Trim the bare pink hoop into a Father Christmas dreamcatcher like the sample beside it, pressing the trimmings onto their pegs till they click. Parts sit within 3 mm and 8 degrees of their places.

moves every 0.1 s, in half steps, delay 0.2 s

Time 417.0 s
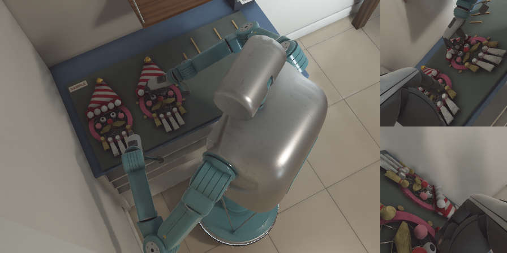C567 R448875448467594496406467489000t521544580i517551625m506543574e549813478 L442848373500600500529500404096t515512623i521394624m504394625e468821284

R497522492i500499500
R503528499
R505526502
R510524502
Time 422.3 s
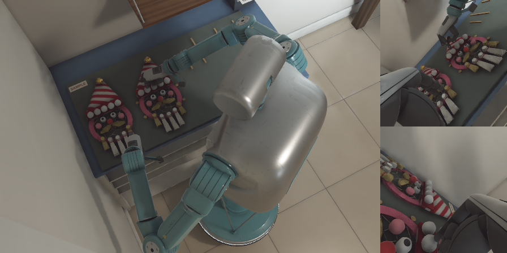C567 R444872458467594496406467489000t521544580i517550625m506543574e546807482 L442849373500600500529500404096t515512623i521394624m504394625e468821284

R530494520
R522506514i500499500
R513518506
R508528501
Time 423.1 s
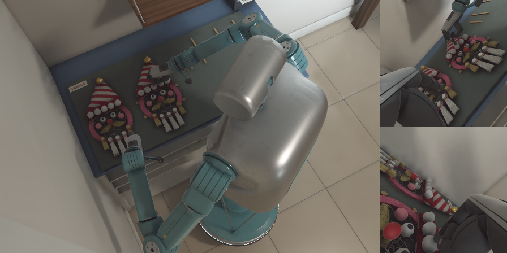C567 R450873462466594496407466489000t521544580i517548624m506543574e552807484 L442848373500600500529500404096t515512623i521394624m504394625e468821284

hold
hold
hold
R504514502
R499496502
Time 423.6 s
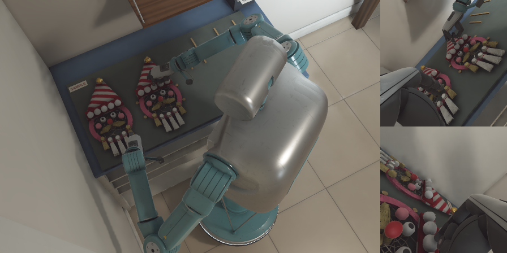C567 R451874461465594496407465489000t521544580i517549625m506543574e553808483 L442848373500600500529500404096t515512623i521394624m504394625e468821284

R499486502
R507480505i500498499
R524480511i500501500
R534486517
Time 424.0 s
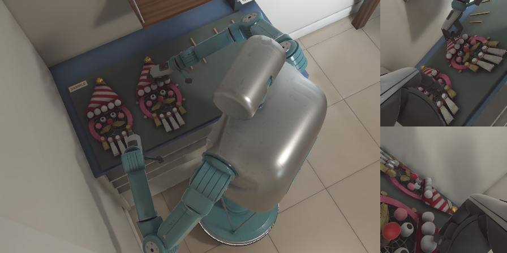C567 R451872462468595496406467489000t521544580i517547624m506543574e553806485 L442849373500600500529500404096t515512623i521394624m504394625e468821284

R529498517i500502501
R517510510
R509524504
R507532503
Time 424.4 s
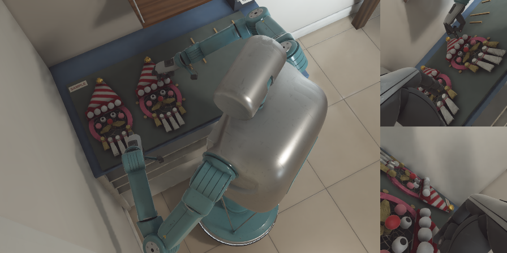C567 R457870465468595496406467489000t521544580i518546624m506543574e558804487 L442848373500600500529500404096t515512623i521394624m504394625e468821284

R508534501
R510536502
R510536502i500499500
R508534501i500498499
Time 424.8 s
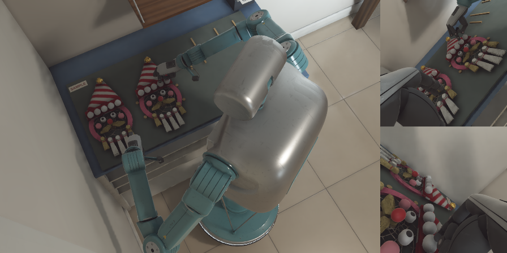C567 R458874465466594496407466489000t521544580i517550625m506543574e559806486 L442848373500600500529500404096t515512623i521394624m504394625e468821284

hold
hold
Ri500498499
R505522502
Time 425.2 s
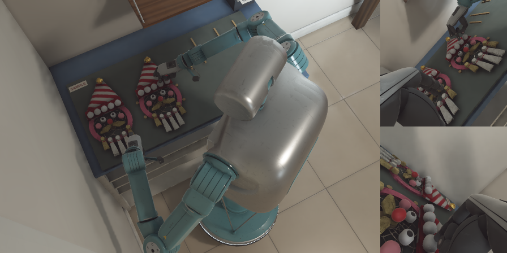C567 R457874465465594496407465489000t521544580i517548625m506543574e560807486 L442848373500600500529500404096t515512623i521394624m504394625e468821284

R502504501
R501492503
R504484502
R515478506i499500500
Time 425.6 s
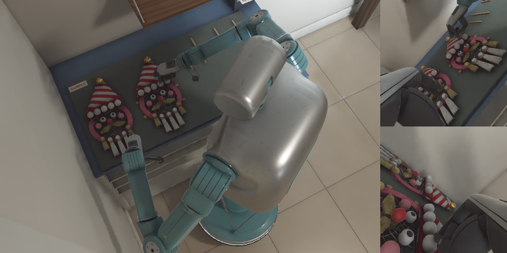C567 R458873465467594496406467489000t521544580i517547624m506543574e559806486 L442849373500600500529500404096t515512623i521394624m504394625e468821284

R531480514i500501500
R533490519
R525504513
R515518506
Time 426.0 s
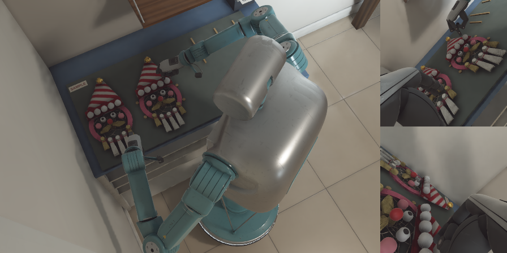C567 R462870467468595497406467489000t521544580i518545623m506543574e563803489 L442848373500600500529500404096t515512623i521394624m504394625e468821284

R509530504
R508536501
R506534501
R510538502i499502501
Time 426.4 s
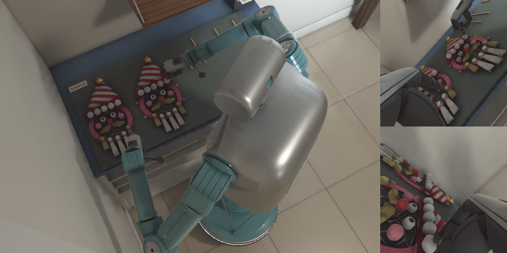C567 R465873469467594496406467489000t521544580i518544623m506543574e566804489 L442848373500600500529500404096t515512623i521394624m504394625e468821284

Ri499503501
Ri499503501
Ri499503501
Ri499504501
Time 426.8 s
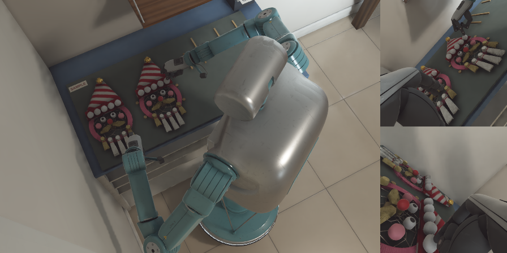C567 R465873469465594496407465489000t521544580i517547624m506543574e567805488 L442848373500600500529500404096t515512623i521394624m504394625e468821284

R505534502
R501516503i499504501
R498498499
R499488488i499504501e496488505
R503486473e504498500
R512498448i500502501e512520488
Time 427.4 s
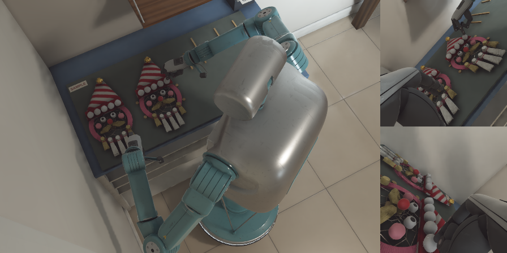C567 R465873469467594496406467489000t521544580i517547624m506543574e567804488 L442849373500600500529500404096t515512623i521394624m504394625e468821284

R516516435
R512524444i500501500
R508526466i500499500
R506530485
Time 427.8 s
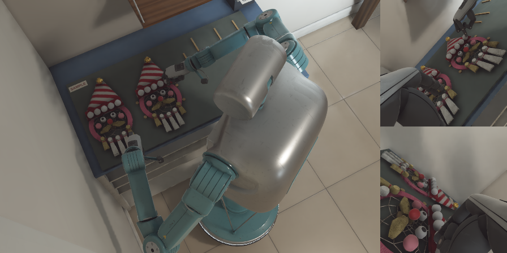C567 R467873459468595496406468489000t521544580i517549625m506543574e568808486 L442848373500600500529500404096t515512623i521394624m504394625e468821284

R506532496
R506528501
R510524502i500499500
R512532503
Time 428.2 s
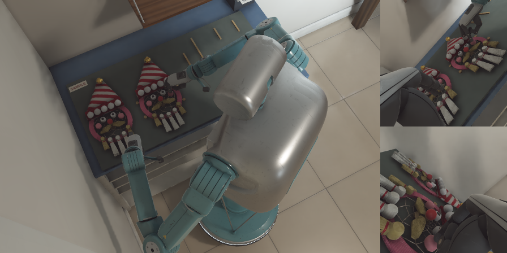C567 R469879455467594496406467489000t521544580i517548624m506543574e570813482 L442848373500600500529500404096t515512623i521394624m504394625e468821284

R512536503i500499500
R512536503
hold
R509536504i501496499
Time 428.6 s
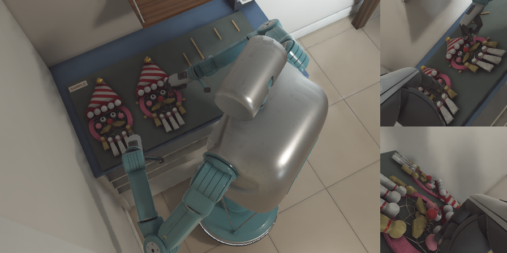C567 R469879455465594496407465489000t521544580i517549625m506543574e571814482 L442848373500600500529500404096t515512623i521394624m504394625e468821284

R507536503
R498536504i501494498
R491536500
R495536502
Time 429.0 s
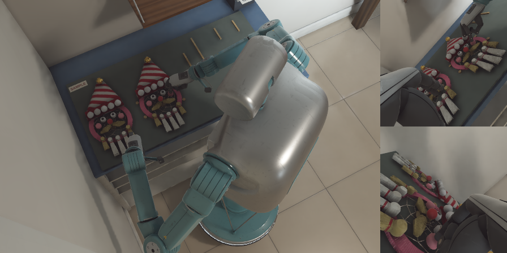C567 R470879455465593496407464489000t521544580i517551626m506543574e572815482 L442848373500600500529500404096t515512623i521394624m504394625e468821284

Ri500498500
R510538502i500499500
R514538502i500499500
R514538498i500501500
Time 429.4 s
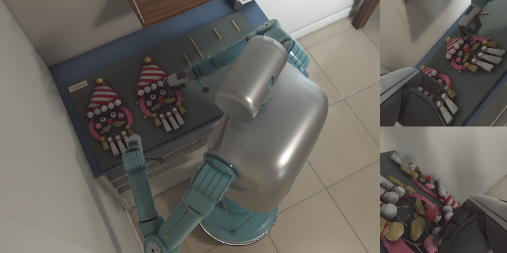C567 R468879455465594496407465489000t521544580i518544623m506543574e570814482 L442848373500600500529500404096t515512623i521394624m504394625e468821284

R511538494i500501500
hold
R509536495
R507536503i500501500
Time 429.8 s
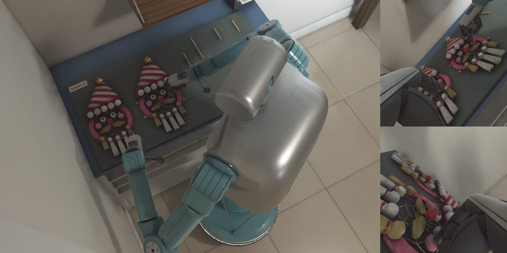C567 R469879455465594496407465489000t521544580i517547624m506543574e571815481 L442848373500600500529500404096t515512623i521394624m504394625e468821284

R507536510
R508536512
hold
R507536505
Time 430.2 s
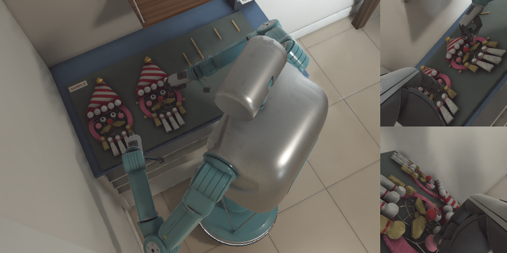C567 R468879455465594495407465488000t521544580i517547624m506543574e570814482 L442848373500600500529500404096t515512623i521394624m504394625e468821284

R505536502
R506536501
hold
hold
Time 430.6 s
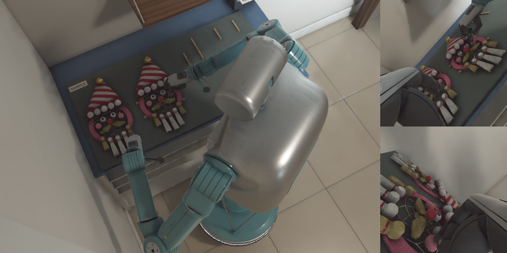C567 R468879455465594495407465489000t521544580i518546624m506543574e570814482 L442848373500600500529500404096t515512623i521394624m504394625e468821284

R504516502i499502501
R499496502
R496478505i499503501
R490462513i500502500
R477462538500504500500i500501500
